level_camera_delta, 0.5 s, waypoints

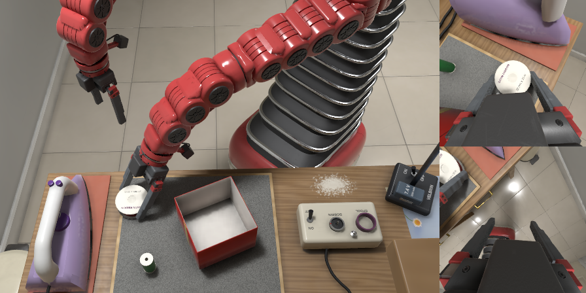R -274 760 653, 0 100 0, -72 0 69, 80. L -211 849 453, -44 85 -29, -56 0 83, 74. Camera 878, -1 82 58, 100 1 0

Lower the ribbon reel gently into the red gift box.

R500500500500500500500 L506402497500501500498
